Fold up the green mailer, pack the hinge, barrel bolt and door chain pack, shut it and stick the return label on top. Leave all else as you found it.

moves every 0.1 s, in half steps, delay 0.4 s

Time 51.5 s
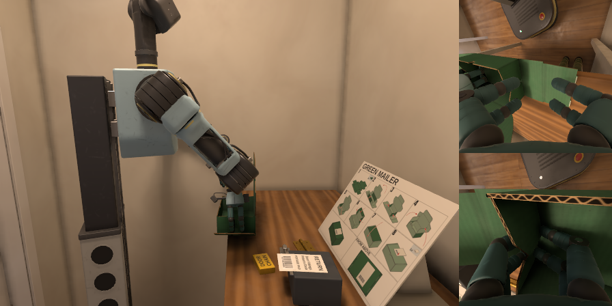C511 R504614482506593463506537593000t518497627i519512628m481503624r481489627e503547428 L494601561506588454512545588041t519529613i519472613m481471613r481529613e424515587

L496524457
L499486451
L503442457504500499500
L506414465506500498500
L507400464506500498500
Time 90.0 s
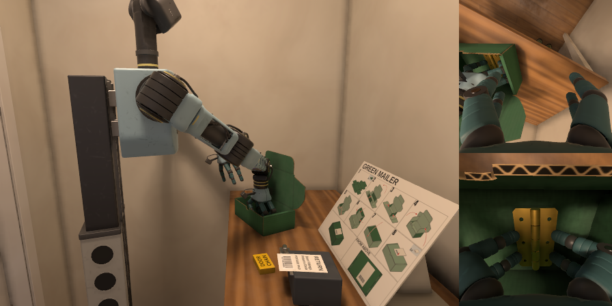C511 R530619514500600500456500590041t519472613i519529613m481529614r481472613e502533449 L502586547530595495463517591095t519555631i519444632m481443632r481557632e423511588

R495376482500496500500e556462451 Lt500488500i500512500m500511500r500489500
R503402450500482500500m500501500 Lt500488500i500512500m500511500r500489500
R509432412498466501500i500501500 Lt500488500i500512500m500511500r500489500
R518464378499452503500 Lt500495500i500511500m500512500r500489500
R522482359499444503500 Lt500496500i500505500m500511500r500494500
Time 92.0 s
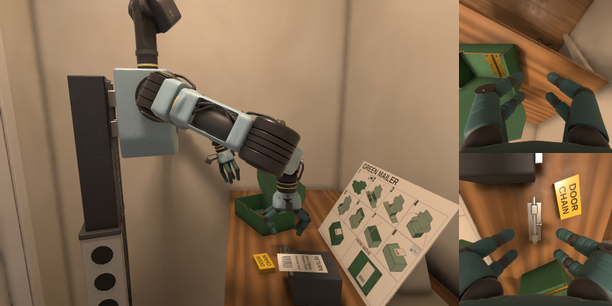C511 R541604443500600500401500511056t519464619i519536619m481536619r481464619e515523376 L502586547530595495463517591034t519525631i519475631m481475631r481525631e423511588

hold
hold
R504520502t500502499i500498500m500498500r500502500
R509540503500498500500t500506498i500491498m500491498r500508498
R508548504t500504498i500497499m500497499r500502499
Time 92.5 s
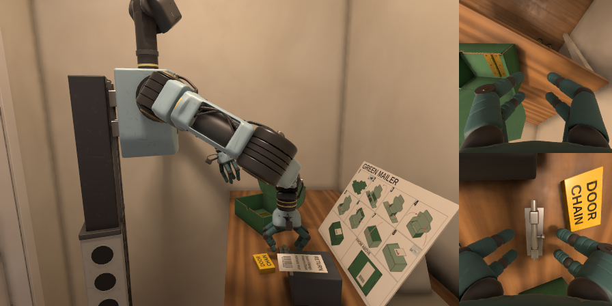C511 R540612443500600500401500511056t519464619i519536619m481536619r481464619e515526378 L502586547530595495463517591034t519525631i519475631m481475631r481525631e423511588

R506540501t500506498i500491497m500491497r500509497
R500524500t500503496i500497495m500497495r500503495
Rt500503499i500496498m500496498r500503499
Rt500507496i500490495m500490495r500510496
Rt500510494i500486493m500486493r500515494
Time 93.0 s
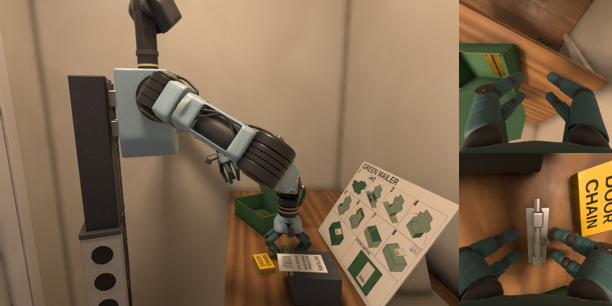C511 R542619443500600500401500511047t519468617i519532618m481531618r481468618e515529380 L502586547530595495463517591034t519525631i519475631m481475631r481525631e423511588

R498506497t500498500i500502500m500502500r500499500
Rt500495501i500508501m500507501r500493500
Ri500511503m500510503r500489502
Rt500497500i500506500m500505500r500493500
R503504498t500508497i500493497m500493497r500507497
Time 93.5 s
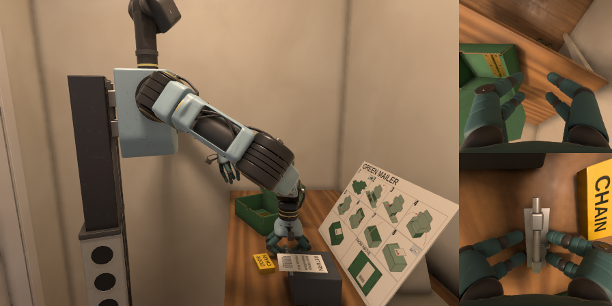C511 R542621443500600500401500511025t519478611i519519610m481520610r481480611e515530381 L502586547530595495463517591034t519525631i519475631m481475631r481525631e423511588

R511504498r500509497
R517504496t500508497i500491497m500491497r500509497
R521504496t500506499i500493499m500496499r500506499
R519504497t500506499i500500499m500501499r500506499
Rt500502499i500497499m500497499r500503499
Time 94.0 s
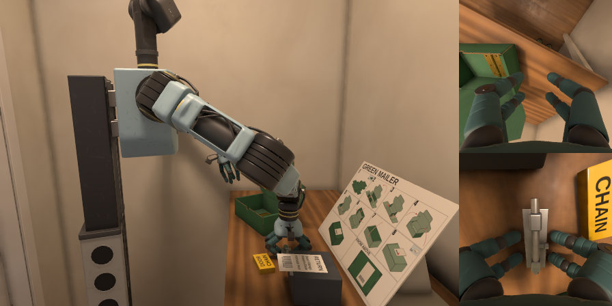C511 R543621443500600500401500511029t519478610i519523611m481523610r481476610e515530382 L502586547530595495463517591034t519525631i519475631m481475631r481525631e423511588

R505506497t500502498i500494497m500493497r500505497
Rt500502498i500491496m500492497
Rt500503498i500491496m500491497r500505497
R501506497t500504498m500491496r500506497
Rt500505497i500491495r500507496
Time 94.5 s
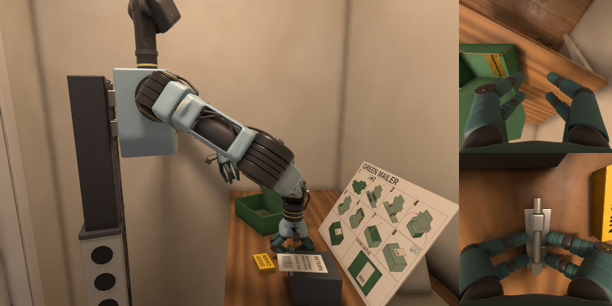C511 R546621443500600500401500510020t519484609i519521609m481520609r481483609e516530383 L501586547530595495463517591034t519525631i519475631m481475631r481525631e423511588

Ri500490495m500490495r500508496
Rt500506497
R501500497t500506496i500489494m500489494r500509495
R501494497
R501484497
R499472498e506482491
R499454498
R499438498
R499412498
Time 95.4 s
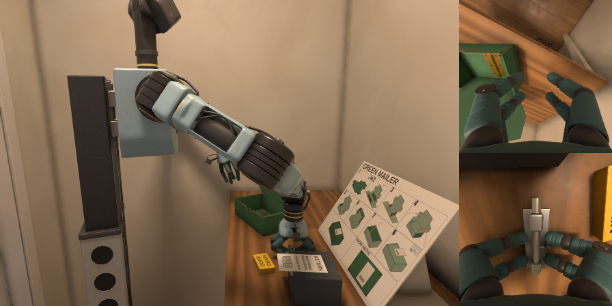C511 R546621443500600500401500510020t519483609i519519609m481519609r481482609e516530382 L502586547530595495463517591034t519525631i519475631m481475631r481525631e423511588

R498392501
R496384512500506500500
R494396530500514500500
R486424569500534500500
R480456607500554500500
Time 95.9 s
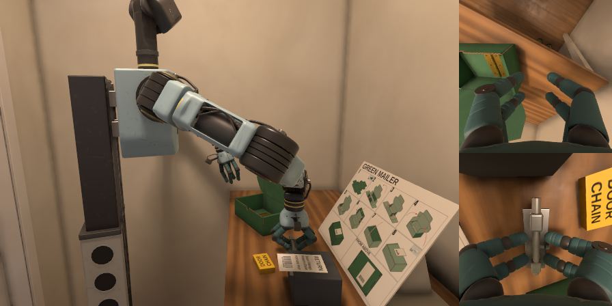C511 R546611443500600500401500511020t519483609i519519609m481519609r481482609e517525379 L502586547530595495463517591034t519525631i519475631m481475631r481525631e423511588

R475478636500568500500e533520612
R472492650500574500500e527524631
R471496656500578500500e516524640
R468498655502578499500e503524646
R468500655502578499500
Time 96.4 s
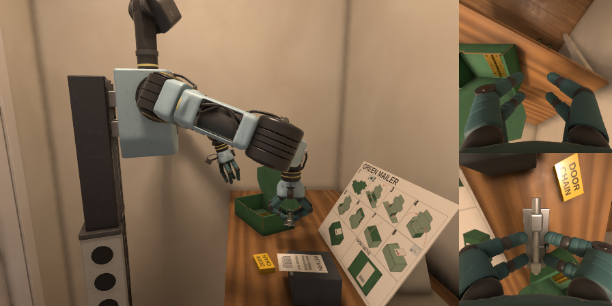C511 R544592455501600500405501532020t519483609i519519609m481519609r481482609e521522387 L502586547530595495463516591034t519525631i519475631m481475631r481525631e423511588

R470508642502572499500
R478538608502554499500
R488570568503534498500
R495602529503516498500
R500614507
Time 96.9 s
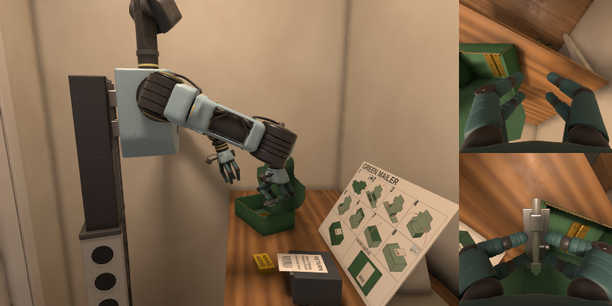C511 R538591489500600499438501578020t519483609i519519609m481519609r481482609e522526418 L502586547530595495463516591034t519525631i519475631m481475631r481525631e423511588

R501604497502502499500
R501584497
R501564497
R499548496
R498528494
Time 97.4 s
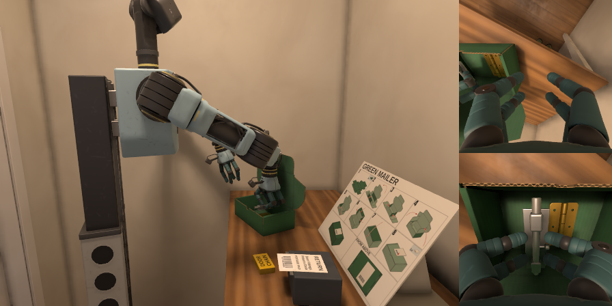C511 R537606501500600499456501590020t519483609i519519609m481519609r481482609e515532430 L502586547530595495463517591034t519525631i519475631m481475631r481525631e423511588

hold
hold
hold
hold
R499500496t500503498i500495497m500495497r500505497
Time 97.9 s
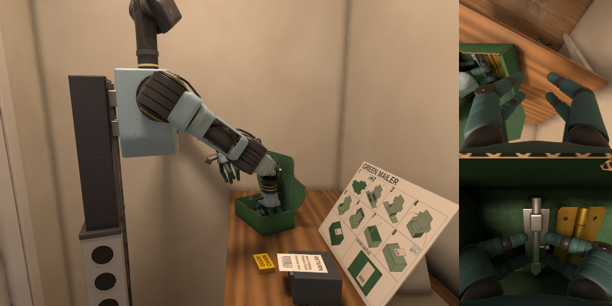C511 R537620502500600500456500590020t519483609i519519609m481519609r481482609e510536436 L502586547530595495463517591034t519525631i519475631m481475631r481525631e423511588

R499496496t500499500i500501500m500501500r500499500
R499490496t500497500i500503500m500503500r500497500
R498482497t500495500i500505500m500505500r500495500
R498464497t500493501i500506501m500506501r500493501
R496442498e524478479
R498416497
R495398496i500501500
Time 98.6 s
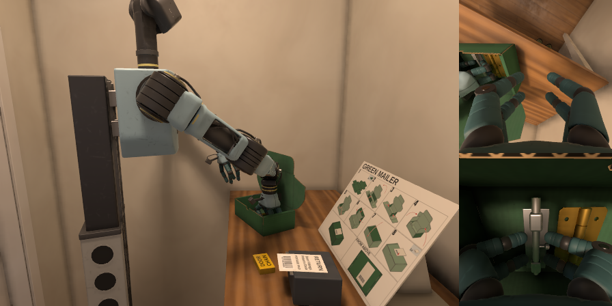C511 R537620501500600500456500590023t519481609i519520609m481520609r481481609e510536435 L502586547530595495463517591034t519525631i519475631m481475631r481525631e423511588

R494386494
R494388494
R495418496
hold
hold
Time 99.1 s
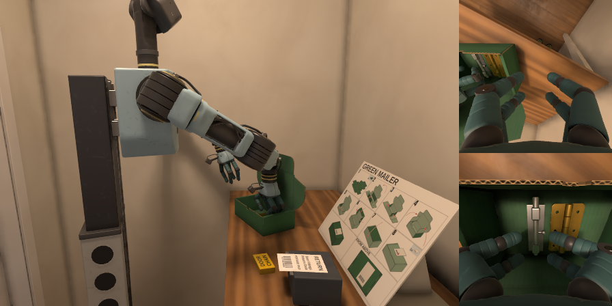C511 R536604501501600500456500590034t519475610i519525610m481525610r481475610e517531428 L502586547530595495463517591034t519525631i519475631m481475631r481525631e423511588

hold
hold
hold
R498498497
hold
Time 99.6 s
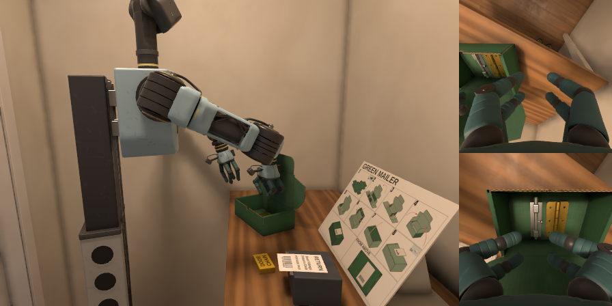C511 R536592501500600500456500590034t519475610i519525610m481525610r481475610e519527427 L502586547530595495463517591034t519525631i519475631m481475631r481525631e423511588

R499498496
hold
hold
R498498497
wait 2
Rt500498502i500502502m500502502r500498502
Rt500489512i500511512m500511512r500489512
Rt500476519i500525520m500526520r500474520
Rt500468519i500534519m500535519r500465519
Rt500470510i500530511m500530511r500470511
Rt500482503i500517504m500517504r500483504
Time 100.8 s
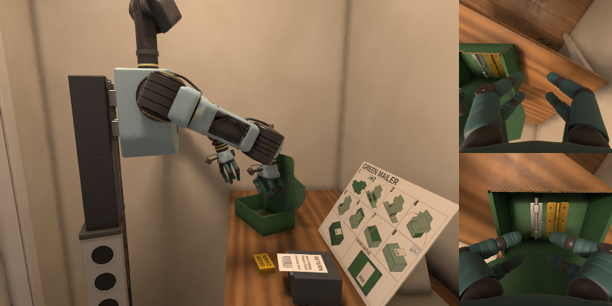C511 R536592501500600500456500590035t519475610i519525610m481525610r481475610e519527426 L502586547530595495463517591034t519525631i519475631m481475631r481525631e423511588

Rt500492500i500510500m500509500r500491500
hold
hold
R488498446500472500500t500512500i500488500m500488500r500512500
R480498393500444500500m500488500r500512500e524494388
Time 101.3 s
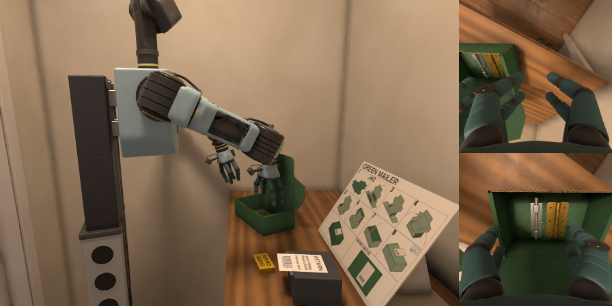C511 R536592501500600500456500590111t519435631i519563631m481563631r481437631e519527426 L502586547530595495463517591034t519525631i519475631m481475631r481525631e423511588

R471496351500424500500t500510499i500488500m500489500r500511500
R468496339500418500500t500510499i500490499m500490499r500510499
R467496337498416501500t500511500i500489500m500489500r500511500
R466496340498416501500t500512500i500489500m500489500r500511500
R466496340497416502500t500501500i500498500m500498500r500502500
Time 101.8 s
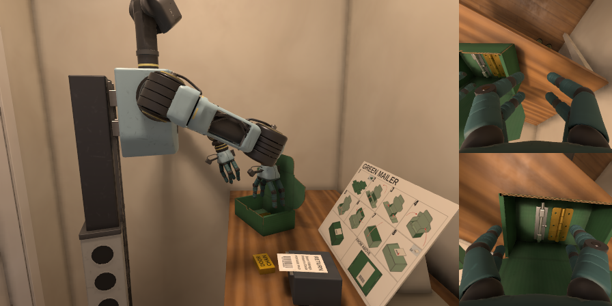C511 R534591491501600500440500580095t519445632i519556632m481556632r481444632e522527411 L502586547530595495463517591034t519525631i519475631m481475631r481525631e423511588

R466496340497416502500t500505500i500491500m500491500r500509500
R467500342497418502500t500503500i500496500m500496500r500504500
R469508352498424501500
R477538386499440503500t500504500i500494500m500494500r500506500
R484570425498460501500t500509499i500486499m500486499r500514499
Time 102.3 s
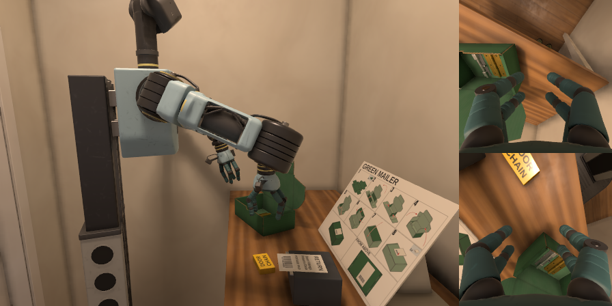C511 R527591457501600501405501530072t519456631i519545631m481545631r481455631e518521378 L502586547530595495463517591034t519525631i519475631m481475631r481525631e423511588

R492584462498480501500t500500499i500501500m500500499r500500499
R496578483t500497500i500504500m500504500r500496500
R497552495m500507500
Rr500496500
hold
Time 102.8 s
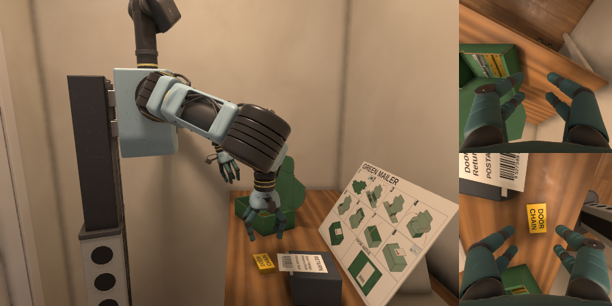C511 R522596432500600501401500486057t519462631i519536631m481536631r481464631e508516362 L501586546530595495463517591034t519525631i519475631m481475631r481525631e423511588

hold
hold
hold
hold
hold
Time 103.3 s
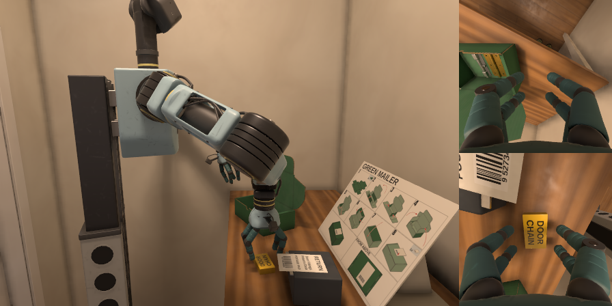C511 R522607430500600500401500483064t519460631i519540631m481540631r481460631e508519363 L502586547530595495463517591034t519525631i519475631m481475631r481525631e423511588

R498500501
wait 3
R498522501500498500500
R499544503500496500500e509514518
R499552503
R498542501
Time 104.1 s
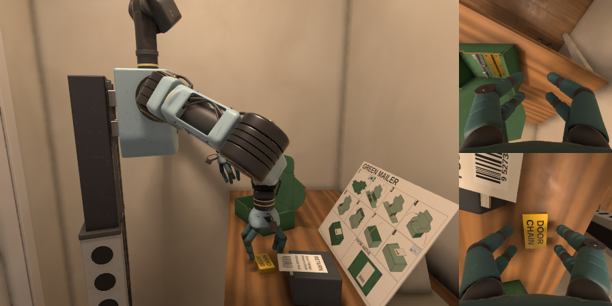C511 R522607431500600500401500483064t519460631i519540631m481540631r481460631e508519363 L502586547530595495463517591034t519525631i519475631m481475631r481525631e423511588

R497524499
hold
R499502498
hold
hold
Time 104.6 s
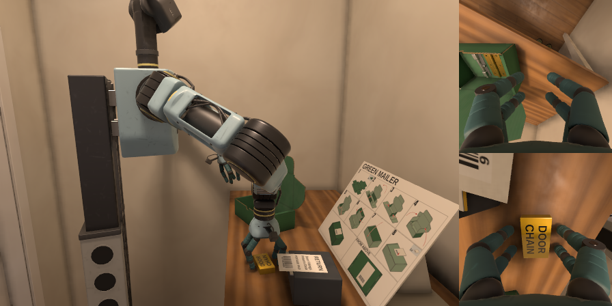C511 R522615431500600500402500481064t519460631i519540631m481540631r481460631e509522366 L502586547530595495463517591034t519525631i519475631m481475631r481525631e423511588

Rt500512500i500488500m500488500r500512500
R498500501
Rt500512500i500488500m500488500r500512500
Rt500503499i500496499m500496499r500504499
Rt500505499i500491498m500492498r500508498
Rt500508498i500487497m500487497r500513497
Ri500487497m500487497
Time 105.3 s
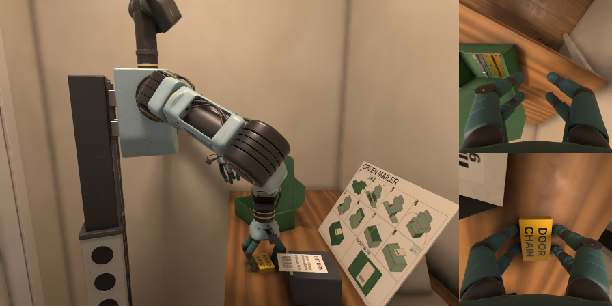C511 R522616431500600500402500482045t519470631i519531631m481531631r481469631e509523366 L502586547530595495463517591034t519525631i519475631m481475631r481525631e423511588

Rt500508498
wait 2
R499494498
R499488498
R499480498
R499472498
R499460498
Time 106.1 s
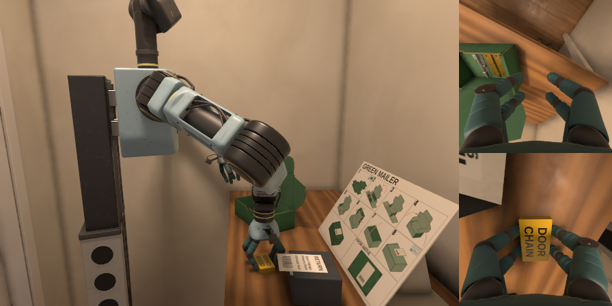C511 R522616431500600500402500482040t519472631i519528631m481528631r481472631e509523366 L502586547530595495463517591034t519525631i519475631m481475631r481525631e423511588

R497444499
R498420501
R500400507500498500500
R504404531500496500500
R506424563500492500500
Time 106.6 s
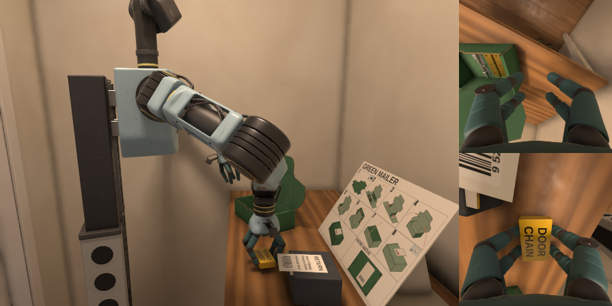C511 R522609431500600500402500481040t519472630i519528631m481528631r481472631e508520364 L502586547530595495463517591034t519525631i519475631m481475631r481525631e423511588

R512456602498490501500
R516478633498486501500e571524618
R516492650500484500500
R517496656502484499500
R516498658502484499500
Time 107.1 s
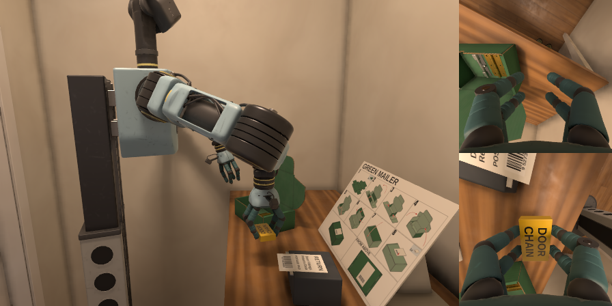C511 R523592440500600500402501478040t519472630i519528631m481528631r481472631e513516367 L502586547530595495463516591034t519525631i519475631m481475631r481525631e423511588

R514498656502484499500
R514498656502484499500
R516500655502484499500
R517504649502486499500
R516516636503486498500
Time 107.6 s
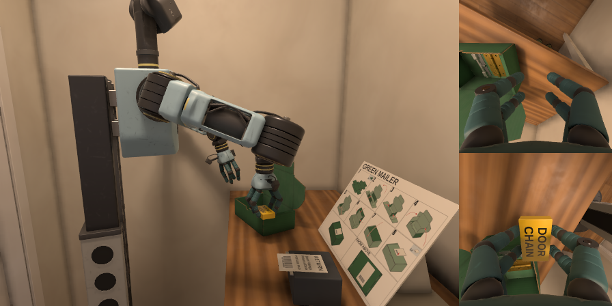C511 R527591473499600499406499466040t519472630i519528631m481528631r481472631e524522399 L502586547530595495463516591034t519525631i519475631m481475631r481525631e423511588

R512546598503490498500
R509576557
R506586520
R505578504
R502562496
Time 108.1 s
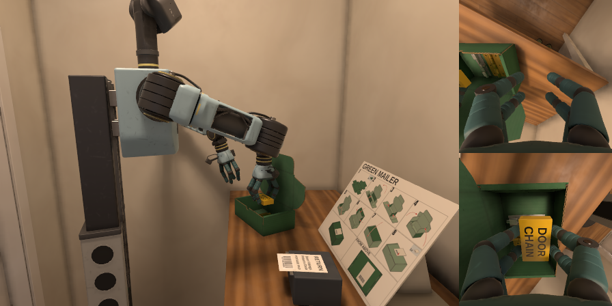C511 R531594504499600499410499457040t519472630i519528631m481528631r481472631e520524430 L502586547530595495463517591034t519525631i519475631m481475631r481525631e423511588

R502548496
R499530496
hold
hold
hold
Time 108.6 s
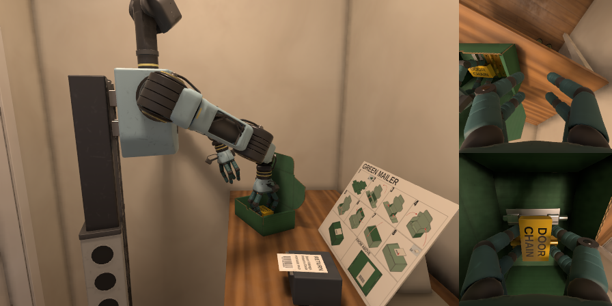C511 R532609507499600500410499456040t519472630i519528631m481528631r481472631e513530437 L502586547530595495463517591034t519525631i519475631m481475631r481525631e423511588

hold
hold
hold
hold
hold
hold
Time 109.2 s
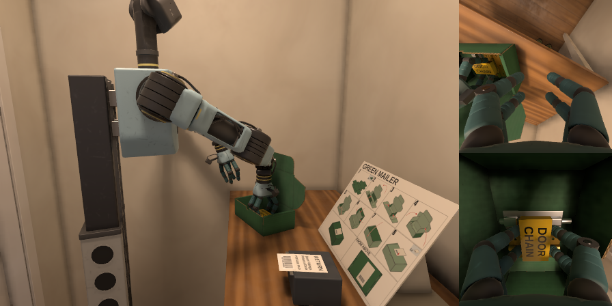C511 R532611507500600500410500456040t519472630i519528631m481528631r481472631e513531437 L502586547530595495463517591034t519525631i519475631m481475631r481525631e423511588

R499496496t500503500i500494499m500494499r500506499 L496498498
R498494497t500501500i500501500m500501500r500501500 L494498499
R498486497t500498500i500502500m500502500r500498500 L494498499500498500500
R498472497t500496500i500504500m500504500r500496500e513484494 L494498499
R493436493t500496500i500503500m500503500r500496500 L494498499
R488398489 L493498500502498499500
R487368484t500498500i500502500m500502500r500498500
R492354484502500499500 L493498500
R504350488501500497500r500499500 L493500500500498500500
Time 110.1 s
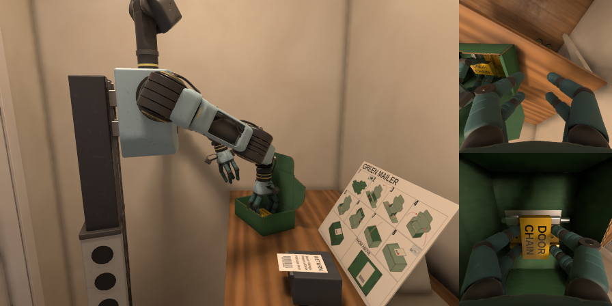C511 R532607507500600500410500456047t519469631i519532631m481532631r481469631e515528435 L501586547530595495462517591034t519525631i519475631m481475631r481525631e422510588

R514350493502500496500t500499500e527434487 L495500496
R522350497501500494500e522428493 L506508477
R526350500501500494500e517424501 L521514455
R534358504502500496500m500501500 L532520436
R548372511502500496500 L538520427e573548483
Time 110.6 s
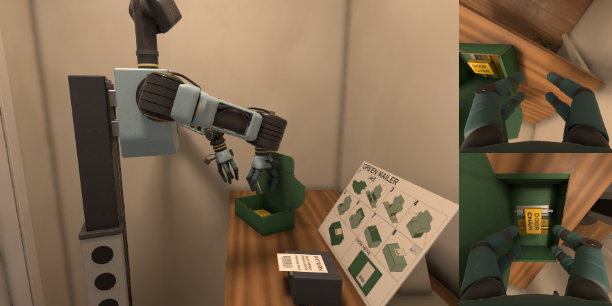C511 R532577504502600502410503456050t519467631i519533631m481533631r481467631e523517427 L500586548531595496461517590034t519525631i519475631m481475631r481525631e421510588

R574400528r500499500 L539522424
R591428540 L535520429
R570460533 L525514450
R538482518
hold
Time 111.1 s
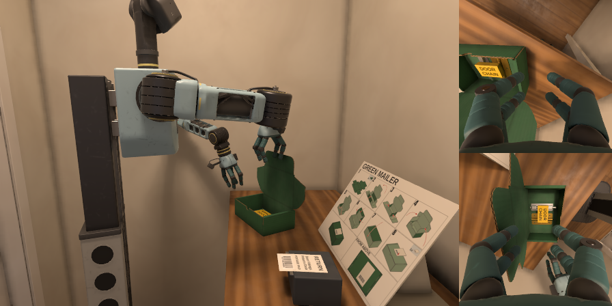C511 R541549507506600503410507456051t519466631i519533631m481534631r481467631e525502430 L506590535530595496460516590034t519525631i519475631m481475631r481525631e433518585

hold
hold
hold
L499500498
hold
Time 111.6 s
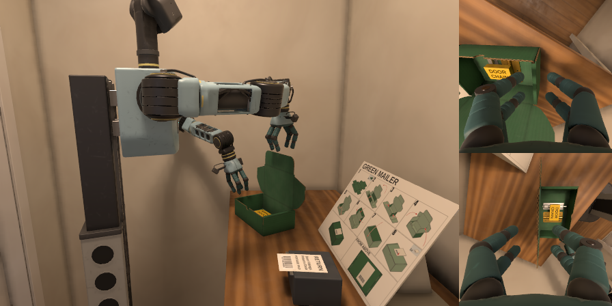C511 R550543511506600503410507456051t519466631i519533631m481534631r481466631e522498438 L509592529530595496460516590034t519525631i519475631m481475631r481525631e439522583

hold
R498500497
hold
hold
R498512497t500511500i500490500m500489500r500511500 L506516498
R496528498t500503500i500495500m500495500r500505500 L511532498
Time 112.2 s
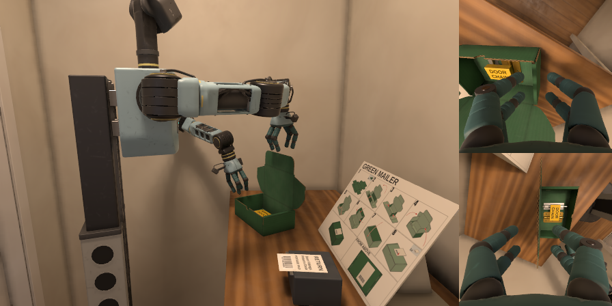C511 R550544511506600503410507456051t519466631i519533631m481534631r481466631e522498438 L509592529531595496460517590034t519525631i519475631m481475631r481525631e439522583

R497538495t500503500 L515546497
R497542495t500505500i500495500m500495500r500505500 L515550497500502500500
R496542493500502500500t500505500i500495500 L515550497
R494538494t500505500 L513546498
R495526496i500495499m500496499r500504499 L509532496
Rt500506499i500491498m500491498r500509498 L503516498
